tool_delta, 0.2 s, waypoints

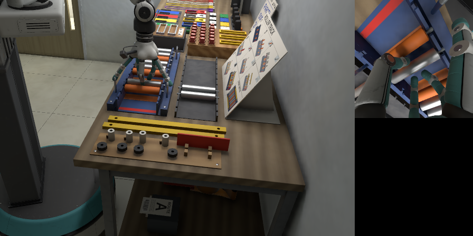R -91 567 1079, 0 100 -7, 10 7 99, 36, tips 0 -27 146, 103 -33 137, 14 21 146, -14 22 146, -102 -33 139. Base. Camera 1425, 3 56 83, 100 -6 0

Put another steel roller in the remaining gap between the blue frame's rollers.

R493499471500500500501t500500500i506498495m501500500r499500500l492497494 B500500500
